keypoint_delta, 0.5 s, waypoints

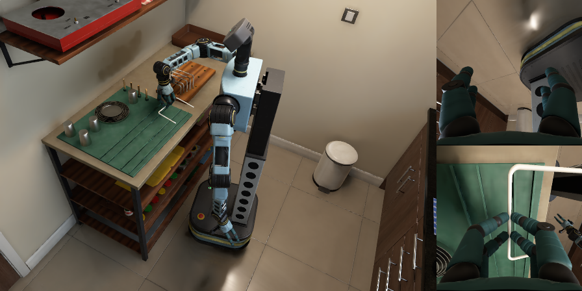R -173 1177 1437, 12 99 -7, 86 -14 -49, 0, tips 19 -7 131, 19 10 131, -19 9 131, -19 -8 130. L 215 1647 914, 32 95 -2, -53 19 82, 112, tips 19 66 131, 19 -66 131, -19 -66 131, -19 66 131. Base. Camera 2128, 7 72 69, 100 -10 0

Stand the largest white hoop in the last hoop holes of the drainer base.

R500489500504499499497500503t500511495i500482491m500483491r500516492 L500500500500500500500500501 B500500500
